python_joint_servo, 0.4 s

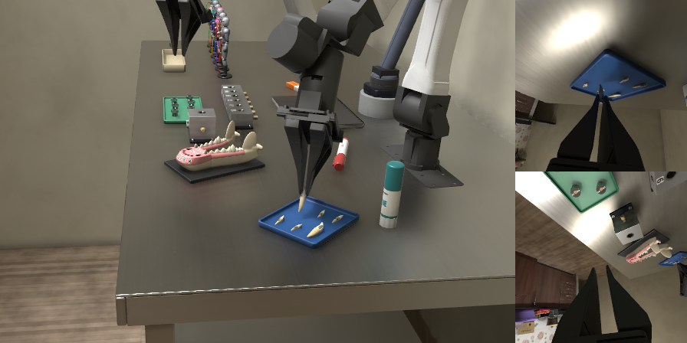R joints 35 33 59 58 73 -26, 452 9 151, 23 52 -82, -91 42 1, 15. L joints -21 -9 135 21 113 32, 330 454 45, 31 54 -78, -86 50 0, 7. Camera 616 1250 425, -24 -89 -39, -97 24 4
right.servo_j([0.605, 0.572, 1.025, 1.012, 1.274, -0.451])
right.gripper.move(0.015)
left.servo_j([-0.371, -0.154, 2.365, 0.372, 1.973, 0.554])
left.gripper.move(0.007)

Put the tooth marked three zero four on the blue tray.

left.servo_j([-0.378, -0.136, 2.379, 0.339, 1.975, 0.555])
left.gripper.move(0.002)
